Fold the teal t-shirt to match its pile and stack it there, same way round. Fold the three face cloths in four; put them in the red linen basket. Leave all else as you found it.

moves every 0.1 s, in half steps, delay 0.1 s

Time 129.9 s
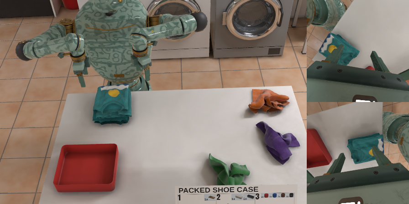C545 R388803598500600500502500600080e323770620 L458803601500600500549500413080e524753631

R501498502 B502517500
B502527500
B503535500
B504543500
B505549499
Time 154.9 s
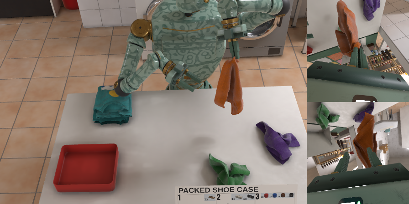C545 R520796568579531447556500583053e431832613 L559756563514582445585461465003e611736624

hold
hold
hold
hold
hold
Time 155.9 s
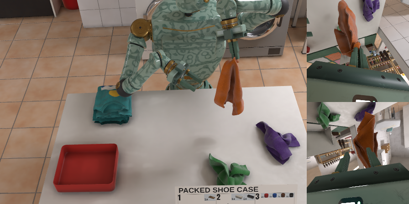C545 R521795568578531446557500582050e432833613 L559756563515582445586462466003e611736623

hold
hold
hold
hold
hold
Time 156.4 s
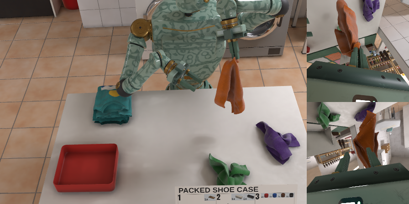C545 R521795568578531446557500582050e432833613 L559756563515582445586462466003e611736623

hold
hold
hold
hold
hold
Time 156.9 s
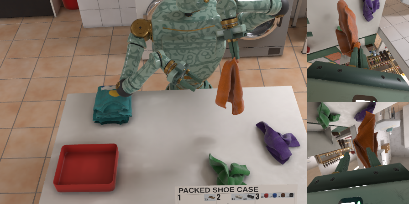C545 R521795568578531446557500582050e432833613 L559756563515582445586462466003e611736623

hold
hold
hold
hold
hold
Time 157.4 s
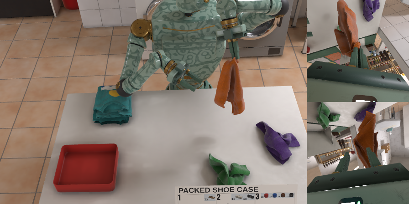C545 R521795568578531446557500582050e432833613 L559756563515582445586462466003e611736623

hold
hold
hold
hold
hold
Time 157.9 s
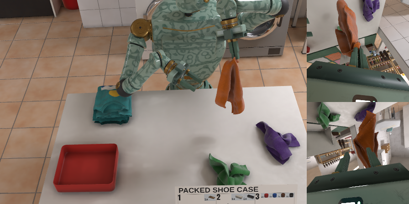C545 R521795568578531446557500582050e432833613 L559756563515582445586462466003e611736623

hold
hold
hold
hold
hold
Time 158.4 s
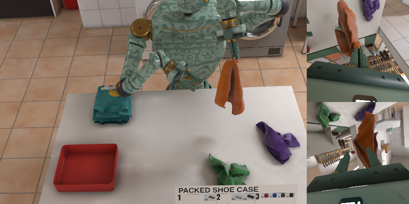C545 R521795568578531446557500582050e432833613 L559756563515582445586462466003e611736623

hold
hold
hold
hold
hold
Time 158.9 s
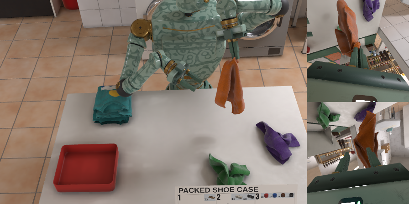C545 R521795568578531446557500582050e432833613 L559756563515582445586462466003e611736623

hold
hold
R508498491502498503497
R515498482505496509500
R520498479506496510500
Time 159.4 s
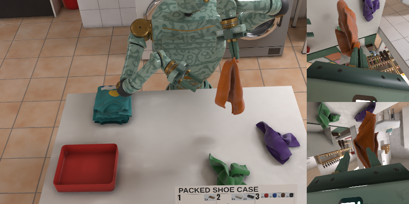C545 R522795566578533447556500583050e433832612 L558756563515582445586462466003e611736623

R520498479505498509500
R519500480505498509500
R518498478508498509490
R518498478506496510500
R518498478506496510497
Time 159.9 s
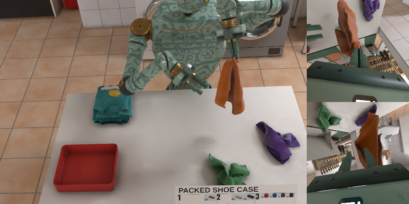C545 R527795560576543452554500584037e437824606 L558756563515582445586462466003e611736623

R519498480505498509500
R519498480505498509497
R519498480506498510500
R517498481505498509500
R509500488503498505500
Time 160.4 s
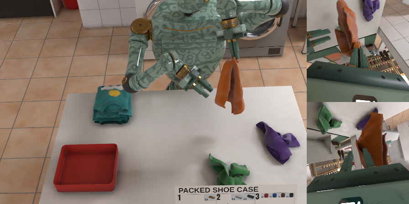C545 R532795554573553456552500586031e443815601 L559756563515582445586462466003e611736623

hold
hold
R499498503
hold
hold
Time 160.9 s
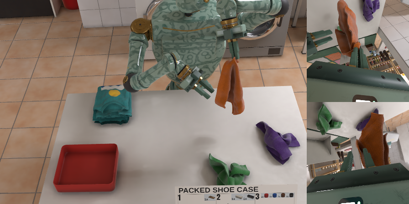C545 R533796553572554457551500586031e444813600 L559756563515582445586462466003e611736623

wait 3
R507504496
R516510491
R520514491
R518514492
R517512493
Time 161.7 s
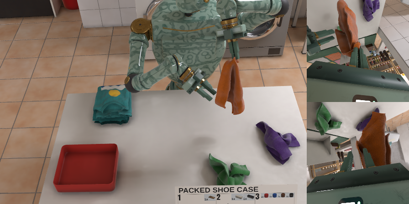C545 R536798551572554457551500586031e447814600 L559756563515582445586462466003e611736623

R517512490
R517514490
R518514492
R518512492
R517512493
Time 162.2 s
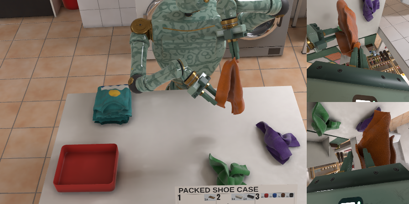C545 R540802548572554457551500586031e451816600 L559756563515582445586462466003e611736623

R509506495
R502502499
hold
R499498503500500500485
hold
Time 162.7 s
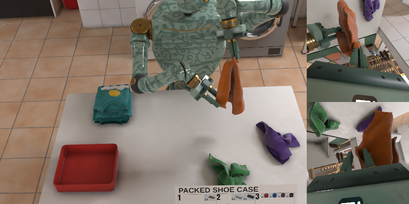C545 R543804547572554457551500586031e453816600 L558756563515582445586462466003e611736623

hold
hold
R501498502500500500485
hold
hold
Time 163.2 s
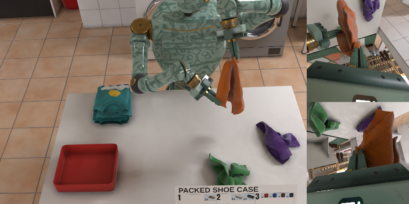C545 R543803547572554457551500586003e453816600 L559756563515582445586462466003e611736623

hold
hold
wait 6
R479494519502494508500 L495510512504512500500
R456490536506490515500 L490522519507526501500
R447488544508488518500 L488526523510530501500
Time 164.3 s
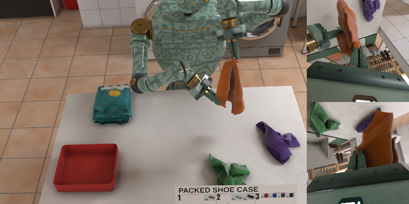C545 R541803548572556459550500587003e451815600 L558757563513583445585462463003e612736623

R447488544508488518500 L488524523510530501500
R447488544508486518500 L489524525510530501500
R448488546508486518500 L487526526510530501500
R448488546506486519500 L487526526512530500500
R445488545506486519500 L489526525512530500500
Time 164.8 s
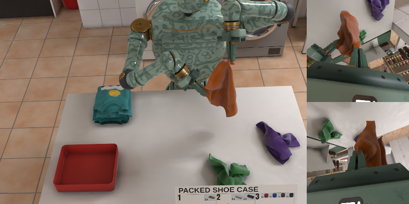C545 R527800560565570471540501592003e439806599 L555764570498587451571467437003e618743621

R445488545508488518500 L489524525510530501500
R447488544508488518500 L489524525510530501500
R447488544508486518500 L489524525510530501500
R447488544507486521500 L487526526512530500500
R450490549503488526500 L482530533510528494500
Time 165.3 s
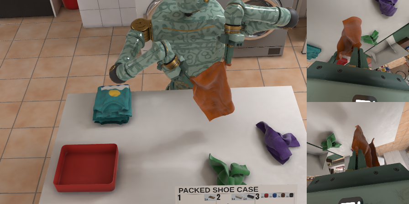C545 R512797572555582483529501596003e429797601 L552771576485591462550474417003e622750619

R454494553500490528500 L475532542509524488500
R455494555499490531500 L473534545510524485500
R454494553497490531500 L473534545510524485500
R457496554497492531500 L475534544508524486500
R457496554497492531500 L475534544508524486500
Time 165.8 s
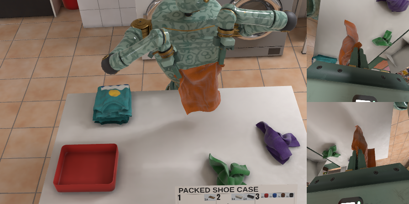C545 R500795586534593487519507598003e422784604 L545780586487596474526478406003e619751616

R456494552497490531500 L473534545510522485500
R456492552499490531500 L472534544509522483500
R456492552499492531500 L474534543508524486500
R460494548497492527500 L477530541508522486500
R477496532498494517500 L487518526505514493500
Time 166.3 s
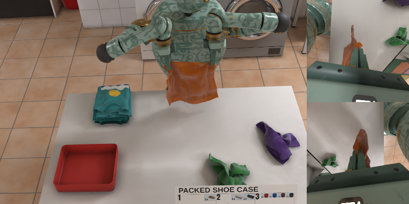C545 R487794601504599486507513599003e418767609 L537791599497599484500484401003e609748610

hold
L501500502
hold
hold
hold
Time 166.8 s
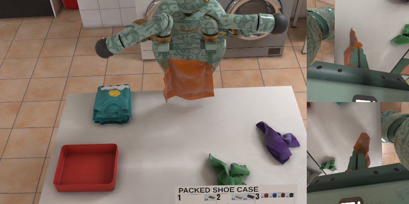C545 R485793604500599486505514599003e418766610 L536793601499599486496486401003e608749610

hold
L500500500502502499500
hold
hold
hold
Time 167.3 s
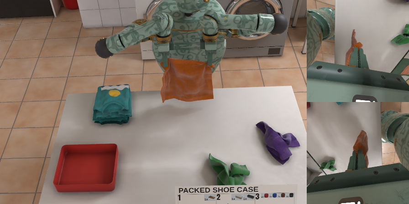C545 R485793604500599486505514599003e418766610 L536793601499599486495486401003e608749610

hold
hold
hold
hold
hold
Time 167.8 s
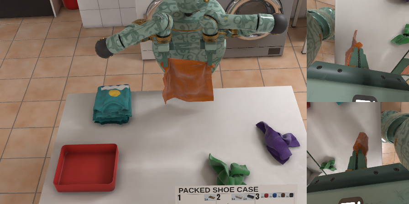C545 R485793604500599486505514599003e418766610 L536793601499599486495486401003e608749610

hold
hold
hold
hold
hold
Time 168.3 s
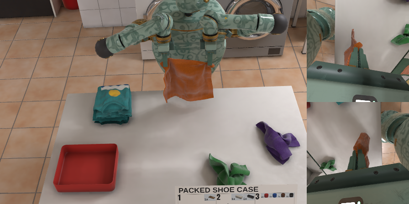C545 R485793604500599486505514599003e418766610 L536793601499599486495486401003e608749610

hold
hold
hold
hold
hold
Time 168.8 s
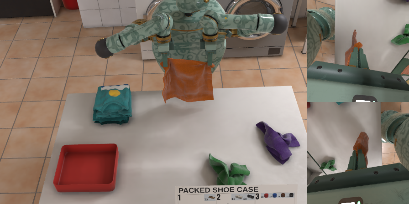C545 R485793604500599486505514599003e418766610 L536793601499599486495486401003e608749610

hold
R499504503500500512500 L500502504
R498508505499500523500 L501506506
R499508507500500525500e529452507 L503508505
R498508505500498525500 L503508505
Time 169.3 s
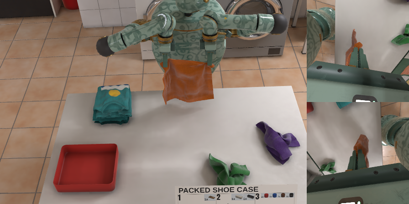C545 R485795604489598486503514599003e422760610 L536794602499599486495486401003e608749610

R497508506500498525500 L501508506
R498508505500500525500e532458507 L501508506
R498508505500500525500e537458509 L503508505
R499506507500500525500e538458511 L503508505
R499506507501500527500 L501508506
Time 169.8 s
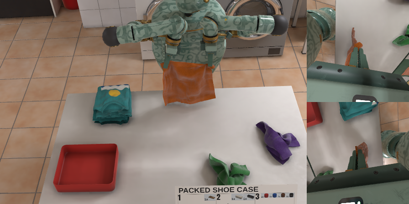C545 R484797605468594487500513599003e429751611 L537796603499599486495486401003e609750609

R498506505500500525500 L501506506
hold
L501500502
R498500501500498500500
hold
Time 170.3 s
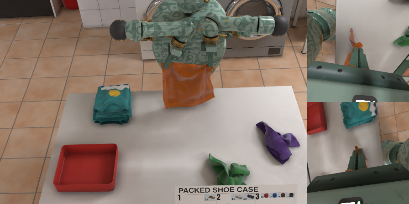C545 R484798606453588488498513599003e437745612 L537797604499599486495486401003e609751609

hold
R499496498500500500500 L502496499
R495492496 L502494496
R495492496 L504492495
R495494496 L506494494
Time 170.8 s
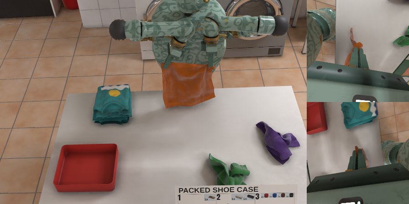C545 R483798606453588488498512599003e437744613 L538797603499599486495486401003e610751609

R497504486 L504504486
R498516476 L501516477e500526484
R499522470499500498500 L499522473e499528482
R500522472500500496500 L499524470
R499524473 L499524473
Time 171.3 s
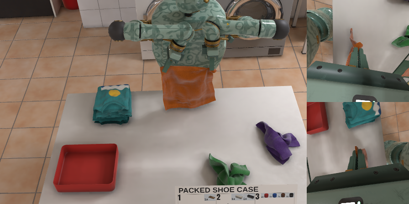C545 R483801600454588488498512599003e435747611 L538800597499599487495487401003e610756607

R499528473 L499526473
R499528470500500496500 L499528470
R501526469 L499528470
R499526470498498497500 L498526471498500501500
R500528472498498497500 L498526471
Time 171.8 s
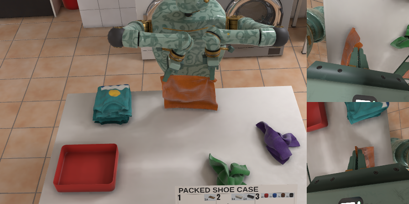C545 R482808593457589489499512599003e435752609 L538807590500599487496487401003e610762604

R500526472 L499526473
R499524473 L499524473
R499524473499500498500 L500524475
R500524475501500497500 L500524475
R500524475 L499524473
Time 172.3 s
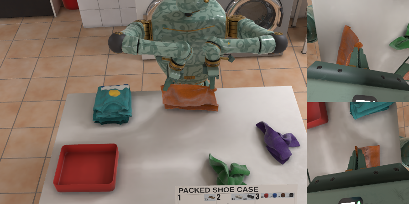C545 R482815585458590488499513599003e434757606 L538814582499599486496486401003e609768601

R499524473499500498500 L499524473
R499524473 L498524476
R500524475499498498500 L498522476
R500524475499498498500 L500524475
R500522475501500497500 L499524473
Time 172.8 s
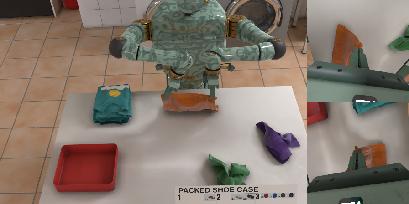C545 R481822577460591488499513599003e435763604 L537821575500599486496486401003e607775598

R500522475 L497522474
R500522475499500498500 L498520476
R500522475 L501522477
R500520475499498498500 L500522475e494530494
R498522476 L498520476
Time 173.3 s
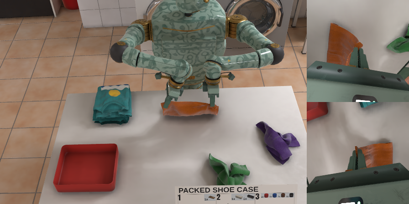C545 R481829570461591488500513599003e435767602 L537828567500599486496486401003e606780597

R498522476499500498500 L498520476
R501520477 L498520476498502501500
R501518477 L499520478
R499512487 L499512487
hold
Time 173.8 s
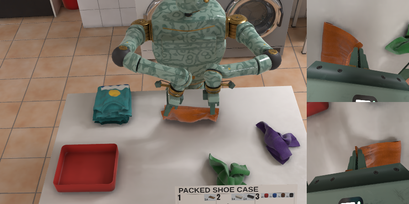C545 R481835563462592488499513599003e437772600 L537834560499599486495486401003e603787595

hold
hold
hold
R500480512 L502480512
R499460523 L504460523
